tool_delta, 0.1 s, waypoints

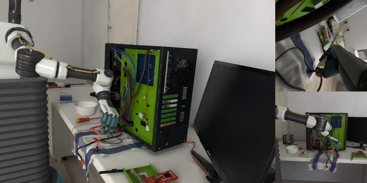R -113 368 825, -23 92 -31, 75 -3 -66, 11, tips 15 29 124, 15 65 126, 6 44 74, -10 41 66, -21 39 59. Camera 1188, 1 21 98, 100 -6 0

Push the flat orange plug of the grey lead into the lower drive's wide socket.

R502486513491495496500t500500500i500500500m500500499r500500499l501501500
